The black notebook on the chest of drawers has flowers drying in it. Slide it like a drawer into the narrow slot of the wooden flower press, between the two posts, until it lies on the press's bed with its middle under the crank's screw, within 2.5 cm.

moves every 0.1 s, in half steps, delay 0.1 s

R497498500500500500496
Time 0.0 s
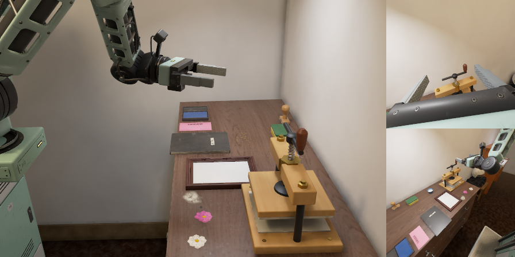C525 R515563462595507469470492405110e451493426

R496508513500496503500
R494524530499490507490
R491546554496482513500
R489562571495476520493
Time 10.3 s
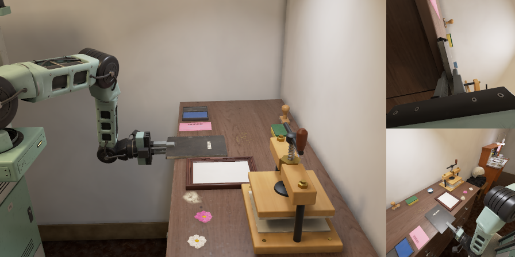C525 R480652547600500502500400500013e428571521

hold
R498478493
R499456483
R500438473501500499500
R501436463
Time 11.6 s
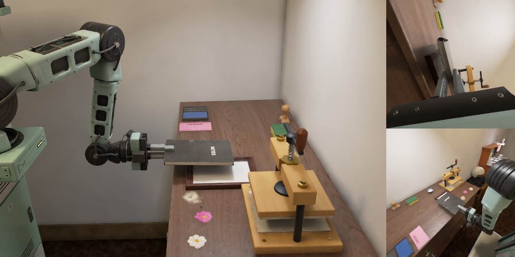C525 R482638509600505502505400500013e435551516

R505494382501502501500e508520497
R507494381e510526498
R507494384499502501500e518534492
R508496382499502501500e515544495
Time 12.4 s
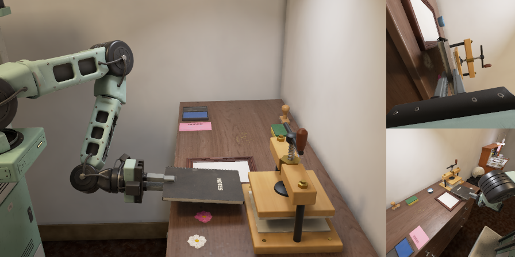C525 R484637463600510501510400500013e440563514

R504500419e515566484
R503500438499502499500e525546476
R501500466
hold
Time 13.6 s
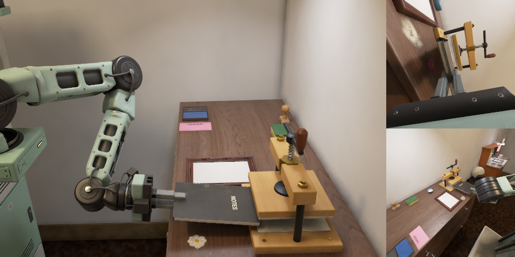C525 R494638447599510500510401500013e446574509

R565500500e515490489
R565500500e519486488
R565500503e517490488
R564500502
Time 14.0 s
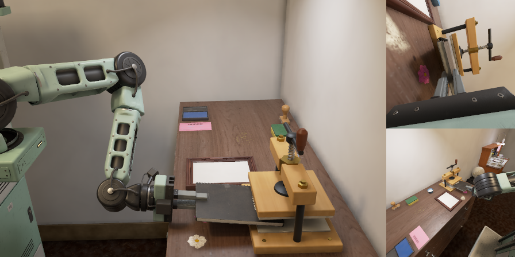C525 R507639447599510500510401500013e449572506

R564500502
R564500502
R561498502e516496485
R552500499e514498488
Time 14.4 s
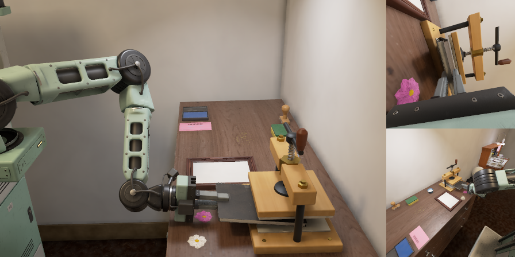C525 R521640447599510500510401499013e453570503

R540500501500500500540e508502491
R521498501500500500540e505500494
R507496501499500499540
R499498501500500497540
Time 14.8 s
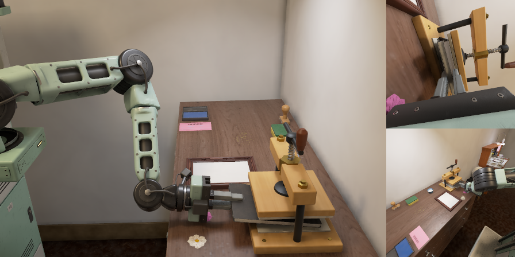C525 R528640447599511500511401500013e455569501

R497498500500500497540
R496498499501500499535
hold
R497496500500500500500
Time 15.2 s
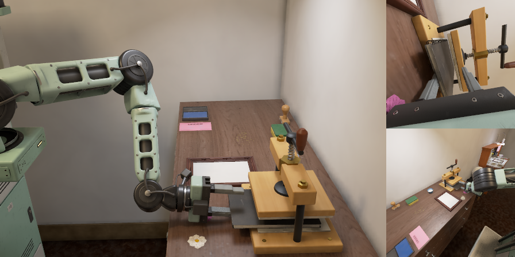C525 R528640447599510500510401500053e455569501

hold
hold
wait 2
R479498499
R459498500
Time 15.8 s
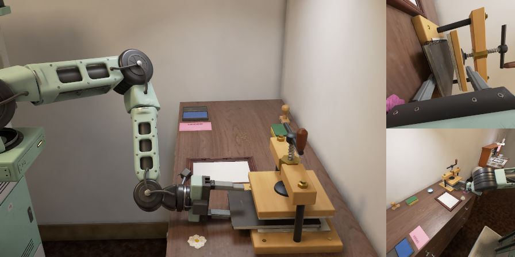C525 R528640447599510500510401500071e455569501

R449498502
R453496500e486506512
R467482500e486492515
R486468501e491480510
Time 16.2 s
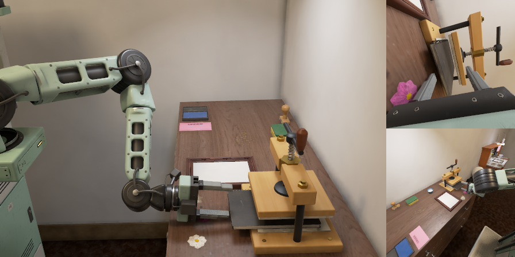C525 R520640447599510500510401500071e453569503

R513470501
R535484500
R545496501
R547498500
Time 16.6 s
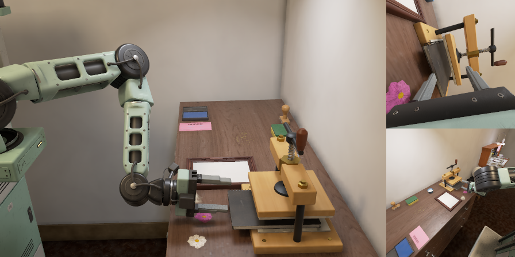C525 R521635447599510500510401500071e453566503

R544498502e511500488
R540498501e508502491
R524498500
hold
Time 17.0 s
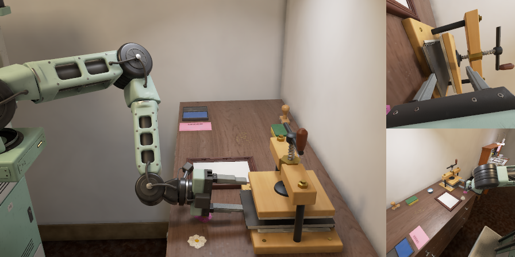C525 R530635447599510500510401500071e455565501

hold
R497498500
hold
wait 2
R496498502
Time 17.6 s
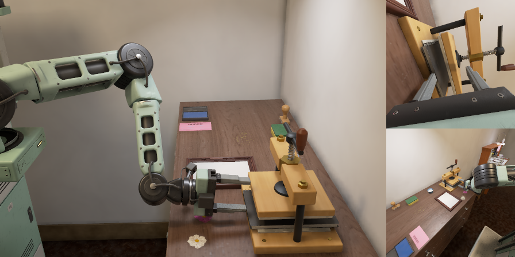C525 R531635447599510500510401500071e456565500

hold
hold
hold
R480496501
R459494500500500500507
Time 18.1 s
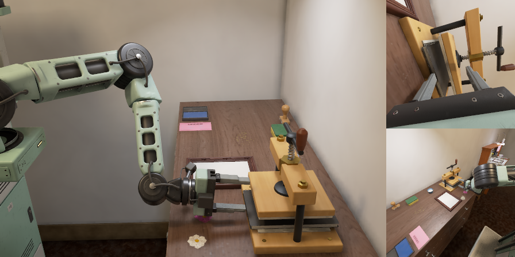C525 R531635447599510500510401500071e456565501

R438490500e481502518
R428486499500500500521e475500524
R419480499
R421476498501500499527
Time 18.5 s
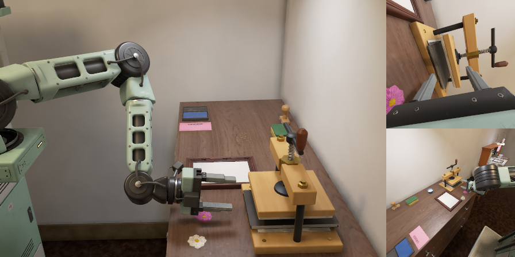C525 R521634447599511500511401500073e452565504

R433480498
R450484501e485498513
R472490501e488502510
R489496500
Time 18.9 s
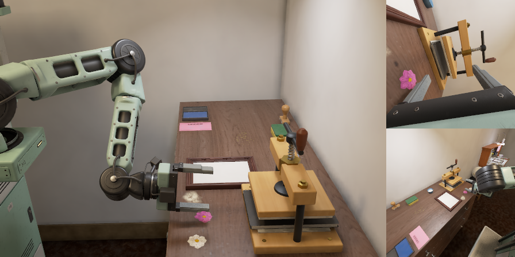C525 R507630447599510500510401499100e449563507

hold
hold
hold
hold
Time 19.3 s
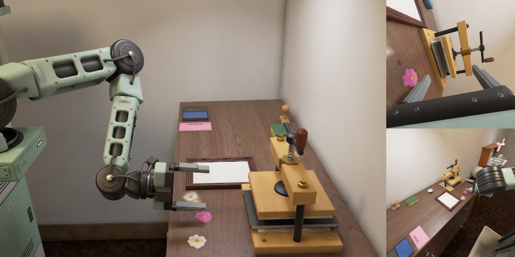C525 R506630447599510500510401499100e448564507

hold
hold
hold
hold
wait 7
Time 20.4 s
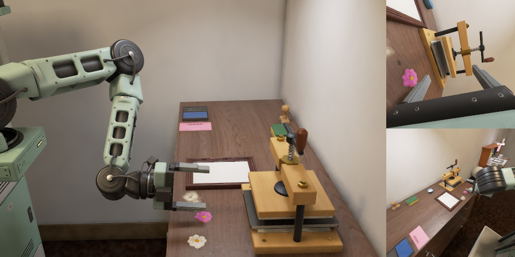C525 R506630447599510500510401499100e448564507

done
